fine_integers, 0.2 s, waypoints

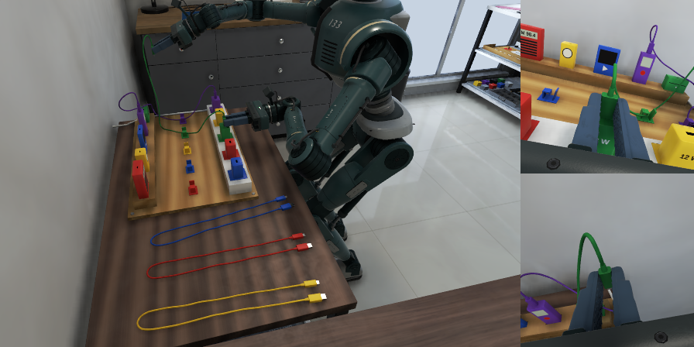R 668 -104 244, 90 15 -42, 17 -99 0, 11. L 443 131 92, 98 17 -6, 17 -99 0, 15. Base. Camera 417 1060 614, -6 -78 -62, -100 8 0
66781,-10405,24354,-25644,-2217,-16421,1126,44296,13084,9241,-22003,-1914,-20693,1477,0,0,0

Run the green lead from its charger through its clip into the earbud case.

66897,-10401,24292,-25660,-2221,-16403,0,44326,13198,8183,-22385,-1835,-20225,0,-3,16,0
